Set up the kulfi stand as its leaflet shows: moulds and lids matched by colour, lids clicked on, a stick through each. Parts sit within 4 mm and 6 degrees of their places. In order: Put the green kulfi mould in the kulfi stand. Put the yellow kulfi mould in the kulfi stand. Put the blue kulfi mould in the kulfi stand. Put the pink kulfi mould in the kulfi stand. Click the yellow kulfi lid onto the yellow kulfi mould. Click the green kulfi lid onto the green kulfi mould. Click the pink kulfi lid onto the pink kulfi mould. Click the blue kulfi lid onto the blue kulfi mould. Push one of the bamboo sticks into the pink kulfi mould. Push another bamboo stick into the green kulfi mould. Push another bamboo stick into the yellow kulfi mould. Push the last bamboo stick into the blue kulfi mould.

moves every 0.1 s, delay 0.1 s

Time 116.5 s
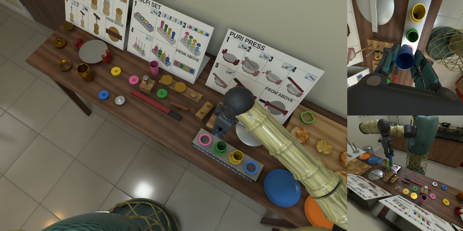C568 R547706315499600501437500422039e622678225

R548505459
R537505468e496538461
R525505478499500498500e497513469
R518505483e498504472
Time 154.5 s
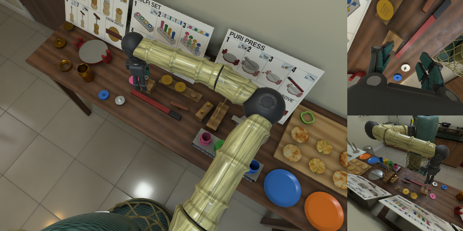C568 R462721382500600499489499401070e562656317

R467525542501494500500e457515526
R475540532502495500500e467521520
R487545519502495501500e483523512
R495541508e493521507
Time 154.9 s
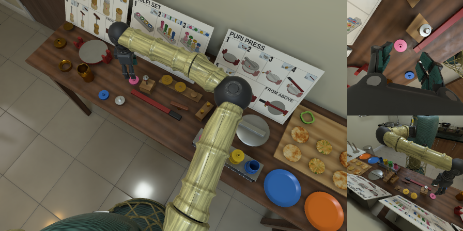C568 R448730400501600499498499400070e543661329

R500529502502498500500e501515502
R501519500501499500500
R501509500
hold
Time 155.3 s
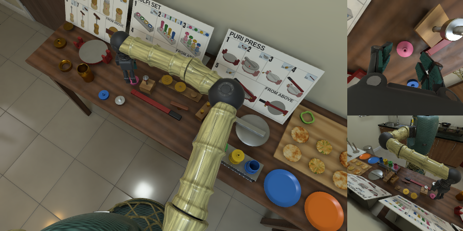C568 R447743402500600500502500400070e541668331

hold
hold
hold
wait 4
R501509500
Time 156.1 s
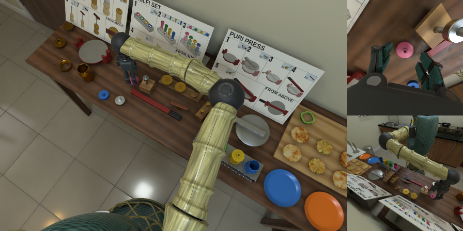C568 R447744402500600500502500400070e542669331

R501518500
R500524500
R499523500e499514502
R500517499
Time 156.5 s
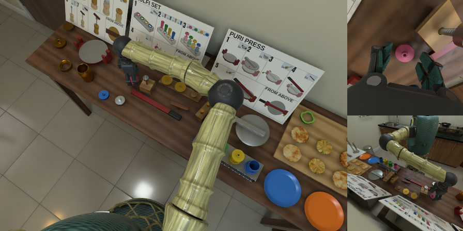C568 R447751402500600500502500400070e541671332

R500510499
R500503500
hold
R500500500501500500472
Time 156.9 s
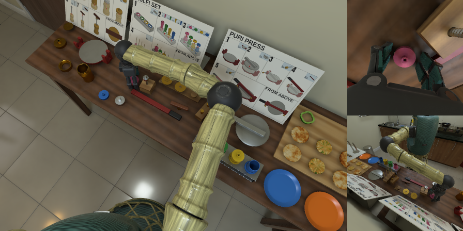C568 R447756402500600500502500400070e541674332

hold
R500499500500500500500
hold
hold
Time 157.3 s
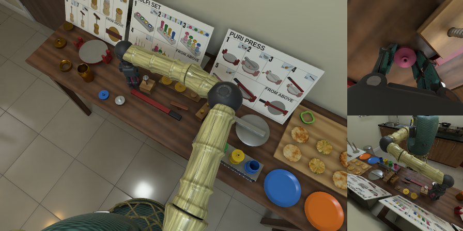C568 R447756402500600500502500400049e541674332

hold
R500490500
R500479498500501500490
R501463492e507482495
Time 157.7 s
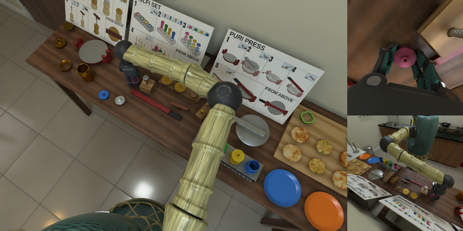C568 R447755402500600500502500400049e541673332

R504455482500502500500e514478491
R507458466499503500500e523478486
R511469450499503500500e530480482
R515482441499503499500e535486479
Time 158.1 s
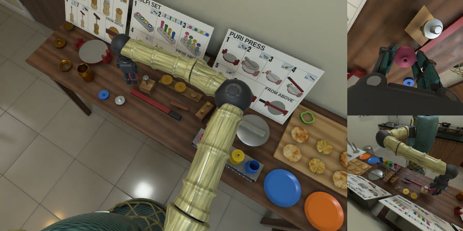C568 R449740396500600501499501400049e548664328

R519489439499503500500e537491477
R527493442498504500500e541494473
R536493447498504500500e545496468
R544493452498504500500e548498463
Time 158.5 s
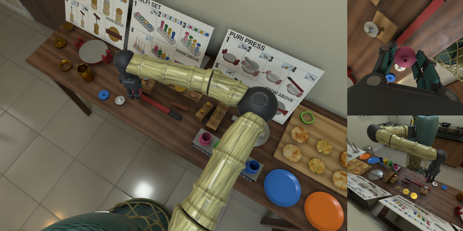C568 R457732369500600501494501400049e564659317

R548493457499504500500e548500459
R552493460499504499500e548503455
R554493463499504499500e547506451
R555493465498504499500e546509448
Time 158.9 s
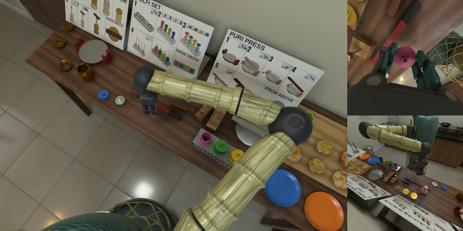C568 R477729350500600501488501401049e585659299

R556493466499504499500e543509444
R557493467499504499500e541512440
R556493468499504500500e538516437
R554493469499503499500e533518438
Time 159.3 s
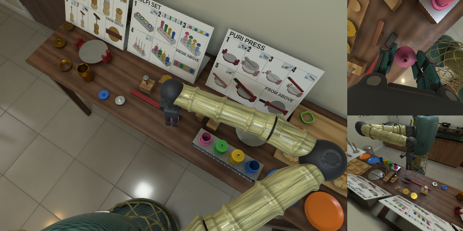C568 R501726335500600501482501402049e605664274

R551494470499502499500e528519439
R544495475499502499500e521519448
R535496480499502499500
R523498487
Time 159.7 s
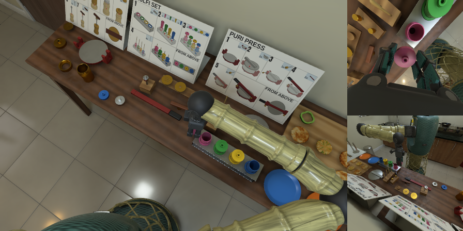C568 R522723322499600501478501402049e617672248

R513498492
R506499496
hold
hold
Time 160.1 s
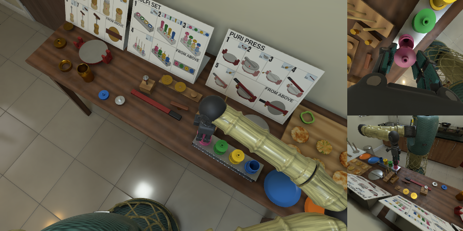C568 R529723318500600500477500403049e619675240

hold
hold
R504504499
R509508498
R511514498
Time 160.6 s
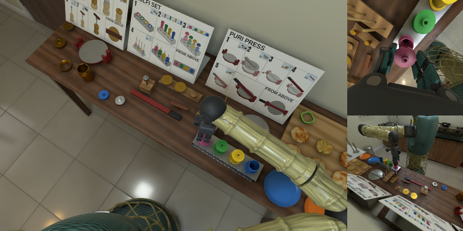C568 R530723318500600500477500403049e619676239

R509517498
R504516499
R501512500
R500509500
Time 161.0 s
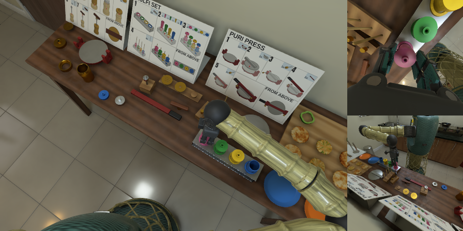C568 R534730317500600500477500403049e620678235

R499507500
R499506500
R500509500
R500508500
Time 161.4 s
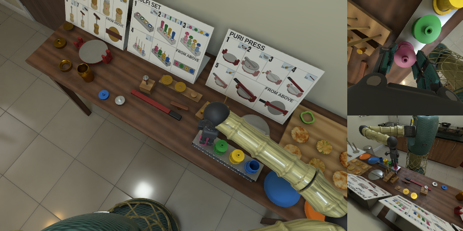C568 R534733317500600500477500403049e620679235

R500505499
R500507500
R500509500
R500509500500500500500
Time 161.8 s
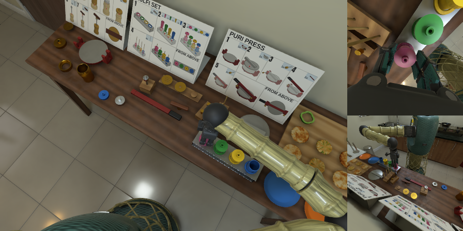C568 R534734317500600500477500403049e621679235

R501508500
R501505500
R501501500
R500501500
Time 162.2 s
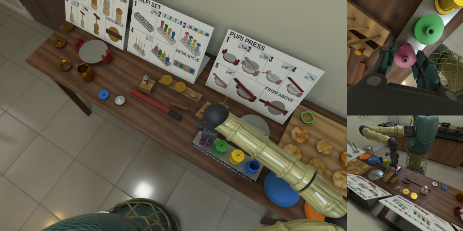C568 R534735317500600500477500403049e621679235

R500501500
hold
hold
R500500500
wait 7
R499500500500500500514
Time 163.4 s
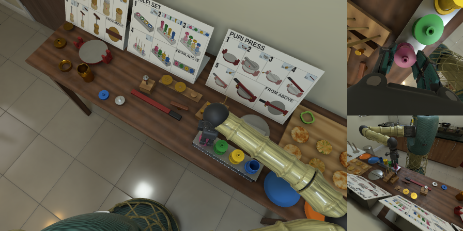C568 R534734317500600500477500403049e621679235

hold
hold
hold
R500497500500500500507
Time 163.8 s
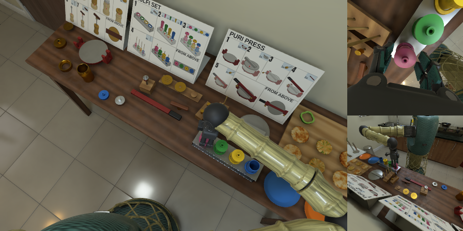C568 R534735317500600500477500403063e621679235

R500489500
R497481501
R484474507
R469474515
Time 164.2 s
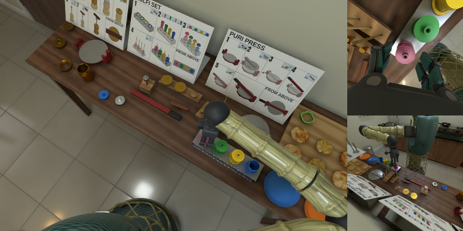C568 R533729318499600500477500403070e620678235

R454487522
R446500526e475474564
R443506528e470478567
R442508529e466482566
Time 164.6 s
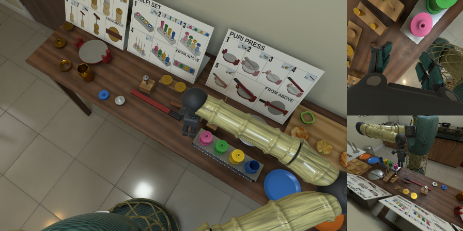C568 R513724328500600500477500403070e613668257

R442509529e462483563
R442509528e460486559
R442508528e457489556
R442509528e453492554
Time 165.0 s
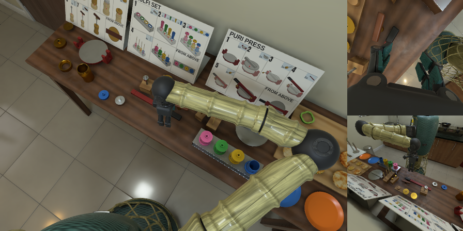C568 R489728341501600500477500403070e597660285

R442509529e452494550
R442509529e450496547
R442508528e449498543
R442508528e448501540
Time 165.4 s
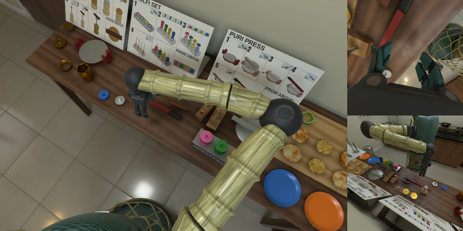C568 R467731352501600500477500403070e576657307

R443509528e447503536
R443509529e446504533
R443509528e445505530
R443508528e444506527
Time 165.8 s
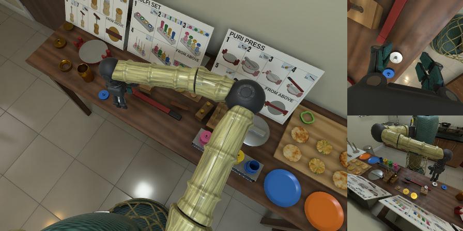C568 R439735366501600500477500403070e553657324

R445510527e446508523
R449511526e449510519
R459513521e459510514
R470514515e469511510
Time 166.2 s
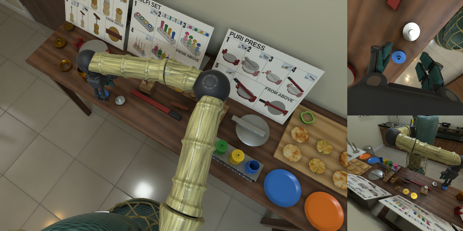C568 R419739376501600499477500403070e529660334

R483513510
R493511505
hold
hold
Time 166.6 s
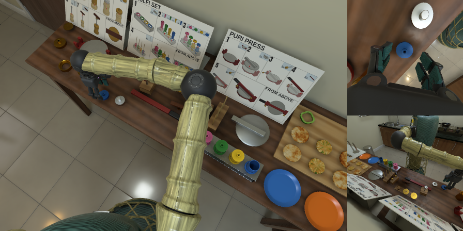C568 R410745381500600500477500403070e519664337

R500500500
hold
hold
hold
R500508501
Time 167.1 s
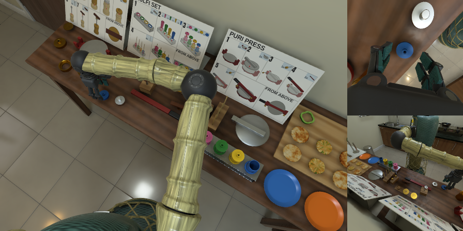C568 R410745381500600501477501403070e519664337

R499518501
R499524501499500500500e497515503
R500524500e498517503
R500518499
